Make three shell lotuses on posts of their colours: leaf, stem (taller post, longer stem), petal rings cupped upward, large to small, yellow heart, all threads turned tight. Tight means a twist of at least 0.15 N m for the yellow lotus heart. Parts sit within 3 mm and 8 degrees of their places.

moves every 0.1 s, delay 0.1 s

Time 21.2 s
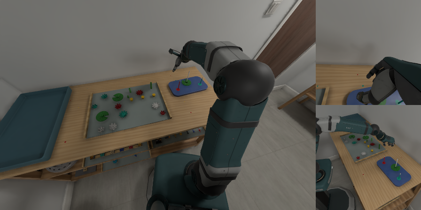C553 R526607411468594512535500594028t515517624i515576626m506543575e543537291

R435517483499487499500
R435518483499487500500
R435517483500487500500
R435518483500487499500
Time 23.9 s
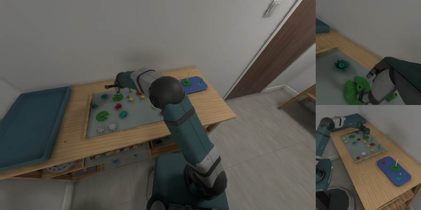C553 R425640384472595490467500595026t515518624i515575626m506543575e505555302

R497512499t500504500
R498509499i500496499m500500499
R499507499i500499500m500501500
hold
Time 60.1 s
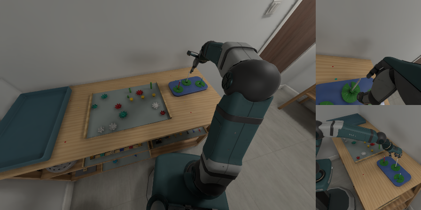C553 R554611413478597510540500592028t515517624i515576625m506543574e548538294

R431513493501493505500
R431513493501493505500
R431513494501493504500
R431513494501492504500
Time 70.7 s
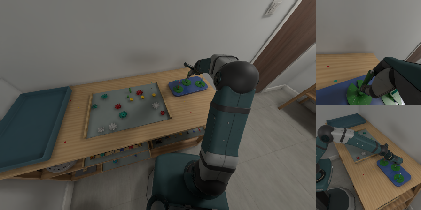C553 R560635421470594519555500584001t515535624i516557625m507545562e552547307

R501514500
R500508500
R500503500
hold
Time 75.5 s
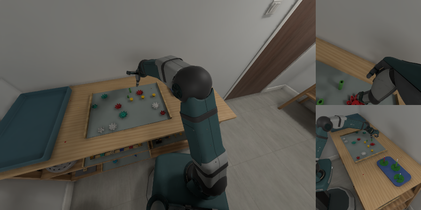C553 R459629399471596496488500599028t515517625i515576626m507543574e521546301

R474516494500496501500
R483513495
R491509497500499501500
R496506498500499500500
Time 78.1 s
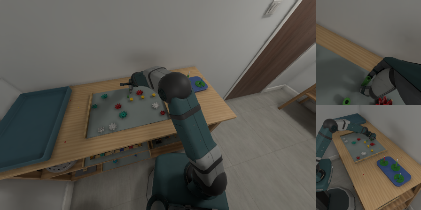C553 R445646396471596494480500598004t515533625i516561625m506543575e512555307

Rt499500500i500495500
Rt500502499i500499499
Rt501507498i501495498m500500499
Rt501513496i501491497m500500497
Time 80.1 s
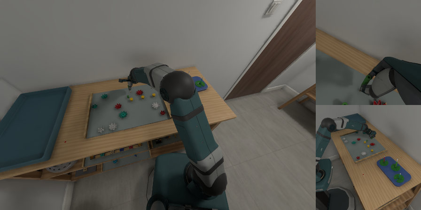C553 R446639397471596494480500598001t515535624i516559626m506544565e513552305

hold
R505493500
R511487501500502500500
R522483501500503500500
R533484501500505500500
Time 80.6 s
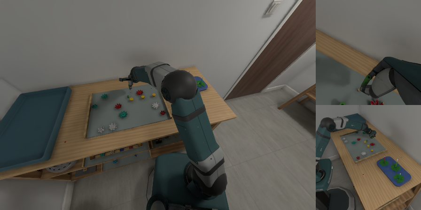C553 R448636397471596494481500598001t515535624i516559626m506544565e514551304

R544485501500507500500
R553486502500508500500
R560486503500509500500i500493498
R564487503500510500500t502507498i501492497m500501499
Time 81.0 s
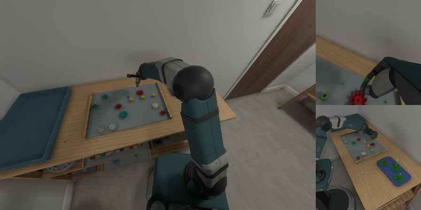C553 R464630397470595497490500600001t515535624i516559626m506544565e523544299

R567487503499511500500t502509498i501491497
R568487504499512499500t502510497i502490496m500501498
R568486504499512499500t502512496i502489496
R568486503500512499500t501513496i502488496
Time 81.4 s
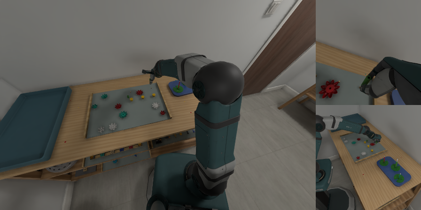C553 R493624399470595503508500600001t516535624i516558625m506545564e535537291

R568486503500512499500
R568487504500512499500
R563490504500512500500
R557492503500511500500
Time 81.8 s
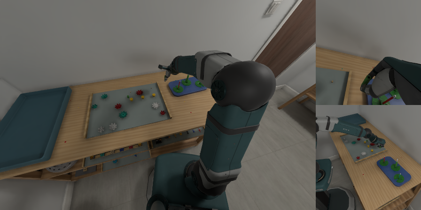C553 R520618400471595508525500597001t516536624i516559625m506545563e542534286

R548496502499509499500
R539499502499507499500
R527503501500505499500
R518506501t501508498i501491497
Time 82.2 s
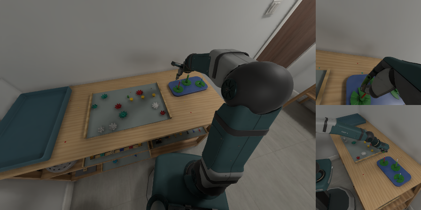C553 R537617401472595510537500593001t516536624i516559625m506545563e545534285

R510506500500502500500t501505499i500494498
R505504500500501500500m500500501
R502502500i501495498
Rm500499502
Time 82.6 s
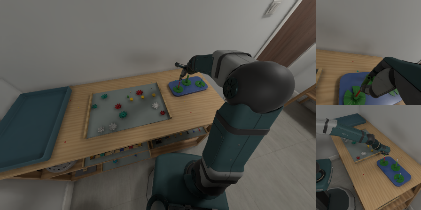C553 R540619401473595511539500592002t516535625i516559625m506545563e545534286

hold
hold
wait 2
R501501500
R501503500
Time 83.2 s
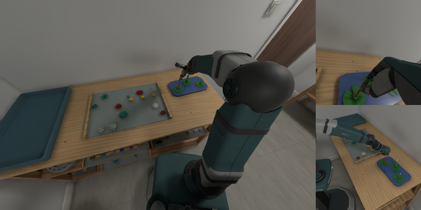C553 R541619401473596511538500592001t516535625i516559625m506544565e545534286

R500505500
R500506500
R500506500
R500506500
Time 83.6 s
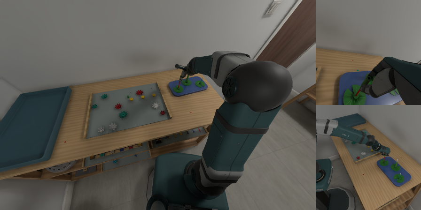C553 R541621401473596511538500592001t516535625i516559625m506544565e546535287

R500506500
R500506500
R500505500
hold
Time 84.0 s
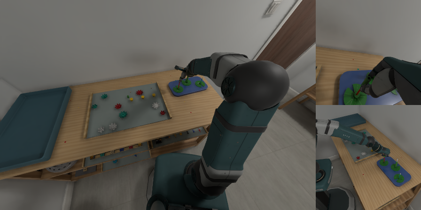C553 R541624401473596511538500592001t516535625i516559625m506544565e546535288

hold
R501500500
hold
hold
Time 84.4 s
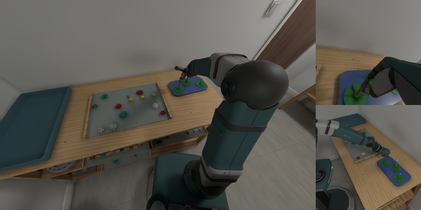C553 R541624401473596511538500592002t516535625i516559625m506544565e546535288

R500508500
R500517500
R500524500
R500525500
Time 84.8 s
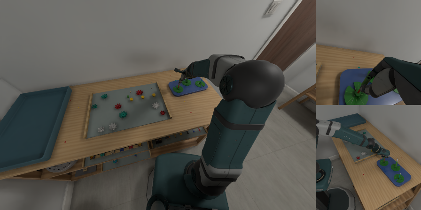C553 R541630401473596511538500592002t516535625i516559625m506544565e546536290

R500523500
R501521500
R501515500
R500509500
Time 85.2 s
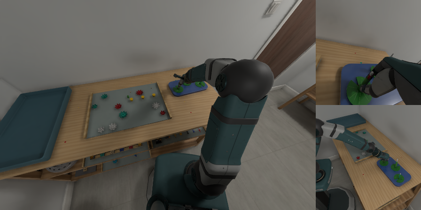C553 R541638401473596511538500592002t516535625i516559625m506544565e546538294

R500504500
hold
hold
hold
Rt500503499i500497499
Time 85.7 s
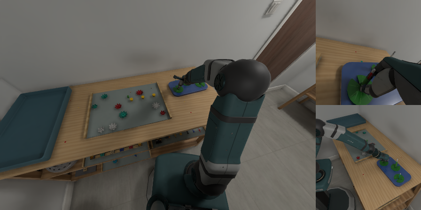C553 R541639401473596511538500592002t516535625i516559625m506544565e546539295

Rt499500500i500499500
Rt500498500i500502500
Rt500496500i500504500
Rt500488500i500511500m500500502
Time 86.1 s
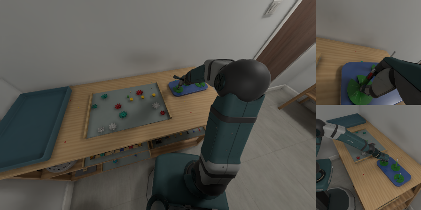C553 R541639401473596511538500592004t516533625i516560625m506544565e546539295

Rt500486499i500513500
Rt499490499i499509500m500498504
Rm500500506
Rt500499500m500500506
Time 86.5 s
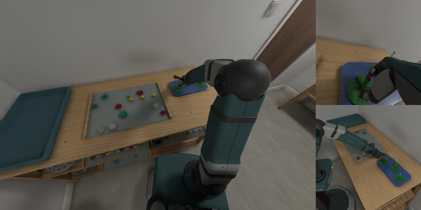C553 R541639401473596511538500592022t515521624i516572625m506544568e546539295

hold
R500499500m500500502
hold
Rm500500501
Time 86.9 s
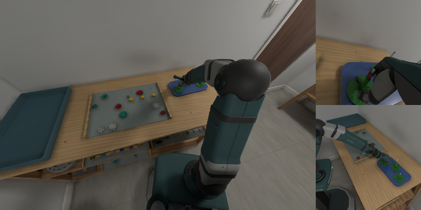C553 R541639401473596511538500592023t515520624i515573625m506543573e546539295

hold
R500495500
R500488500
R500477500
R500468499
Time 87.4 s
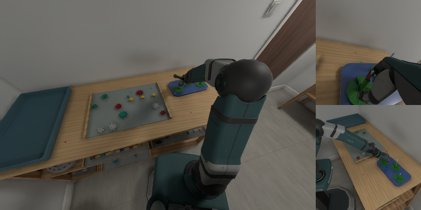C553 R541636401473596511538500592023t515520624i515573625m506543574e546537293

R498458499
R493450499500499500500
R480451497500496500500
R462461493500492500500
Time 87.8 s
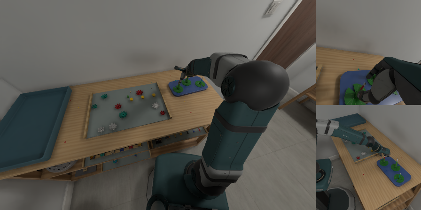C553 R540621401473595512538500592023t515520624i515573625m506543574e545535286

R447479491499489499500
R438498490499486499500
R435512489500485499500
R434519488500485498500
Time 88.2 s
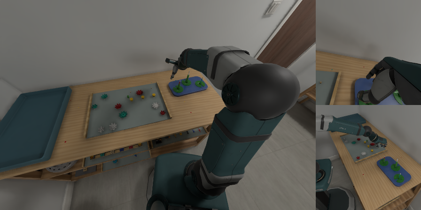C553 R518611397473596506521500598023t515520624i515573625m506543574e540533282

R434520488500484498500
R432520488499484498500
R432520488500484498500
R433520488500484498500
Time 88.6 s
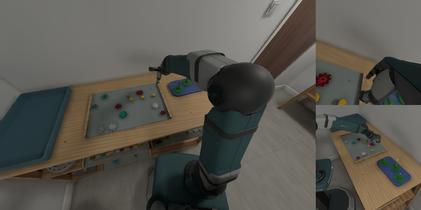C553 R492619392475597500499500600023t515520624i515573625m506543574e533536287

R433520487500484498500
R433520487500485498500
R437520488501486499500
R443520489501488499500
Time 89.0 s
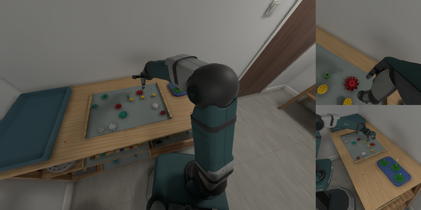C553 R469626388479598495480500598023t515520624i515573625m506543574e526539291

R452519490500491500500
R461518492500493500500
R472516494
R483514496501497501500
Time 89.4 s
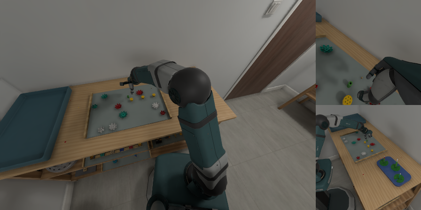C553 R448635384482598493466500594023t515520624i515573625m506543574e516546297

R491511497
R495506499
R498503499
R500502500
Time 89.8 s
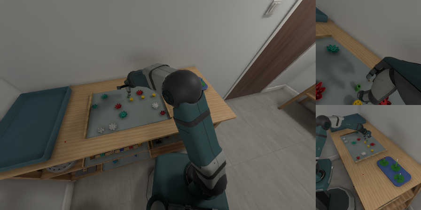C553 R445638383481598493464500593023t515520624i515573625m506543574e514547298

hold
R500500500
hold
hold
hold
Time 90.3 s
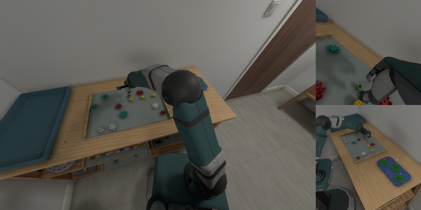C553 R444639383481598493464500593023t515520624i515573625m506543574e514547298

R499507500t500505500i500496500
R498513499
R497515499i500496500
R498513499500499500500t500504500i500496500
R499510499t499500500i500499500
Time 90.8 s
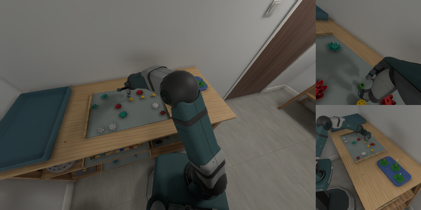C553 R444643383481598493464500593017t515525624i515569625m506543574e512549299

R499507499t500504499i501496499m500500499
R499503500t500502500i500498500m500501500
Rt500504499i500496499m500500499
R500500500t500507499i500493499m500500497
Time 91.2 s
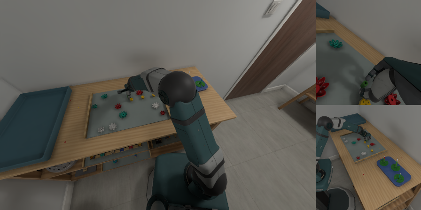C553 R443646383481598493463500593012t515528624i516566625m506544574e512550300

Rt500498500i500502500m500500501
Rt500501500i500499500m500500501
Rt500501501i500499501m500500502
Rt500502501i500499501
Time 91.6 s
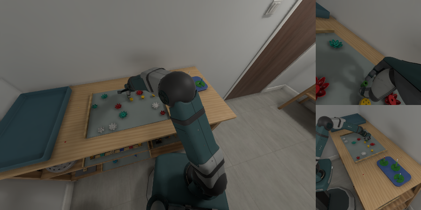C553 R443646383481598493463500593009t515530624i516564625m507543574e512550300

Rt500503501i500498501
Rt500504500i500496500
Rt500505500i500495500
Rt499505500i500494500
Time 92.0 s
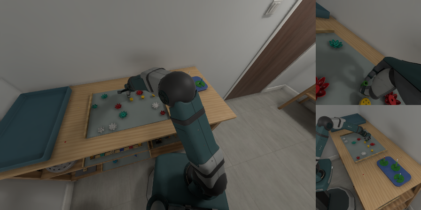C553 R443646383481598493463500593005t515533625i516562626m507543574e512550300

Rt500501500i500498500
Rt501505498i501494498m500500499
Rt502511496i502490496m500500497
Rt501514495i502488495
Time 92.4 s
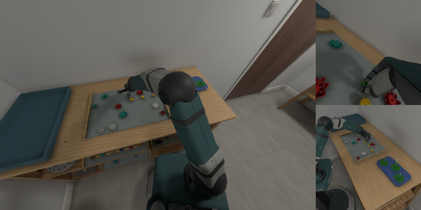C553 R443646383481598493463500593002t515534625i516558626m507543573e512550300

Rm500500497
Rt501513496i502487496m500500497
Rm500500497
Rm500500497
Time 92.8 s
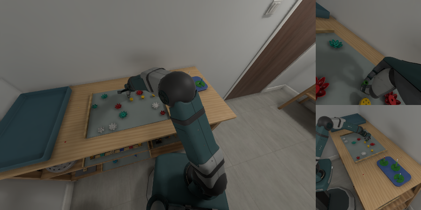C553 R443646383481598493463500593000t515536624i516558625m507544569e512550300

hold
Rm500500497
R500497500
R500494500m500500497
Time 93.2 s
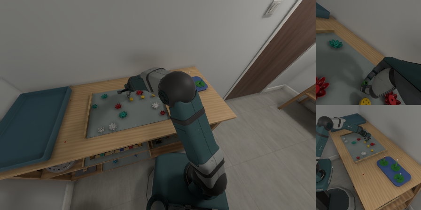C553 R443646383481598493463500593000t515535624i516558626m507544566e512550300

R500490500
R500486500
R500484500m500501498
R501486500
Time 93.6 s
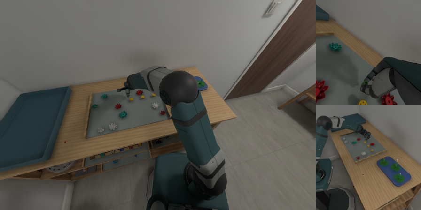C553 R443641383481598493463499593001t515535624i516558626m507544564e513548298

R501492500
hold
hold
hold
R505494501500501500500
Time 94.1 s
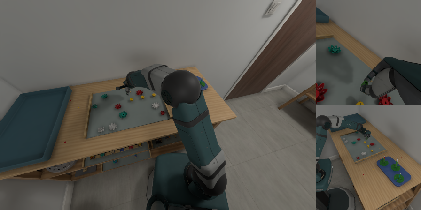C553 R443639383481598493463500593001t515535624i516558626m507545562e513547298

R511487502500502500500
R521484504500503500500
R531485507499505500500
R541485510499507500500
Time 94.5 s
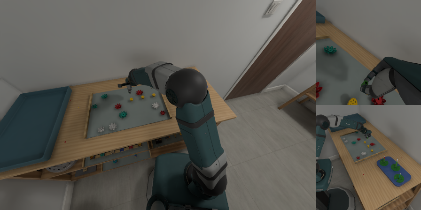C553 R449634384481598494466499594001t515535624i516558626m507545562e516545296

R550486512500509500500
R557487514500510500500
R562487515500511499500
R564487515500511499500t503513496
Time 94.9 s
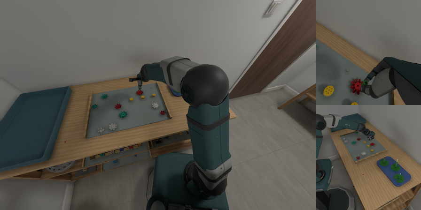C553 R473628389480598497481500598001t515535624i516558626m507545562e527539292

R564487515500512499500
R564488516500512500500
R564488516500513500500
R565488515500513500500
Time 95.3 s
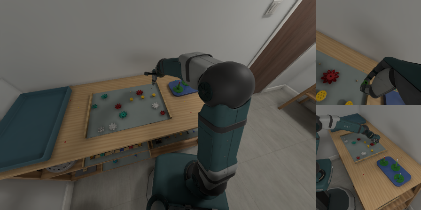C553 R498622395480598500498500600001t516535624i516558626m507545562e535536289

R565487515500512499500
R565487515500512499500
R565487516500512499500
R566488515500512499500
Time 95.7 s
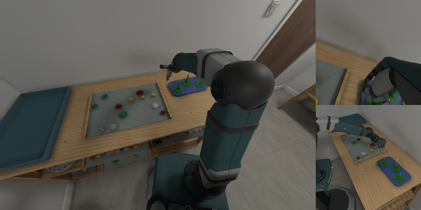C553 R523617401480598503516500599001t516535624i516558626m507545562e541535288

R565488515500512500500
R565488515500512500500
R566488515500512500500
R566488515500511499500
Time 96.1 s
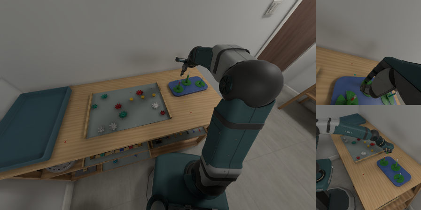C553 R549612407481598507532500595001t516535624i516558626m507545562e547537291

R565488514500511499500
R565491514500511500500
R563498514500510500500
R555511512500509499500
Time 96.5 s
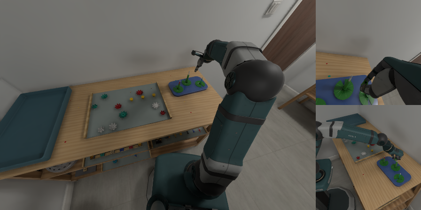C553 R574609413482598509546501589001t516535624i516558626m507545562e554540297

R544523509501507499500
R529529506501504499500t500513496
R517528503500502499500
R508523501500501500500
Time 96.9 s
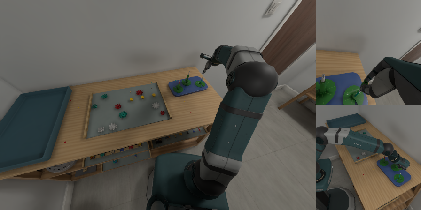C553 R586618416483598510552500585001t516535624i516558626m507545562e558544302

R504517500
R501510500
R501506499
hold
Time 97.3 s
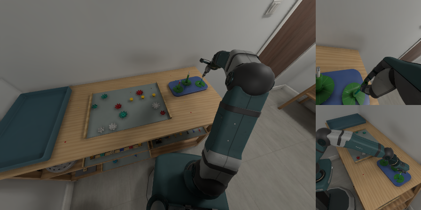C553 R588624416483598510553500585001t515536624i516558626m507545562e560546304

R500501500
hold
hold
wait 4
R500503500
